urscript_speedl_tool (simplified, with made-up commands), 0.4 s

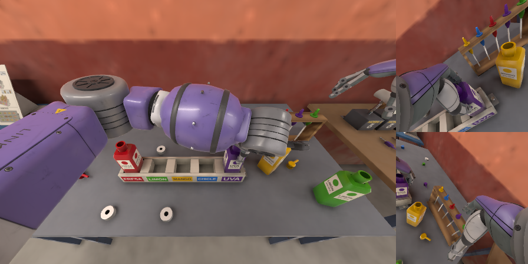R 443 201 313, 0 100 0, -50 0 87, 96, tips 15 -12 123, 21 106 124, 4 106 125, -13 107 122. L 127 353 260, -1 100 0, -1 0 -100, 49, tips 15 -14 124, 21 -79 126, 4 -79 125, -12 -79 122. Base. Head 0 45. Camera 490, 0 71 71, 100 0 0

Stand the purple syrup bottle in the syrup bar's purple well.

right: speedl(in_tool([0.000, 0.000, 0.000, 0.00, 0.00, 0.00]), a=5)
right: rq_move(0)
right: set_thumb([0.000, 0.000, 0.000])
right: set_index([0.000, 0.000, 0.000])
right: set_middle([0.000, 0.000, 0.000])
right: set_ring([0.000, 0.000, 0.000])
left: speedl(in_tool([0.000, 0.000, 0.001, 0.00, 0.00, 0.00]), a=5)
left: rq_move(108)
left: set_thumb([-0.002, 0.079, 0.015])
left: set_index([0.002, -0.044, 0.005])
left: set_middle([0.001, -0.029, 0.005])
left: set_ring([0.002, -0.022, 0.002])
set_base([0.000, 0.000, 0.000])
set_head([0.00, 0.00])
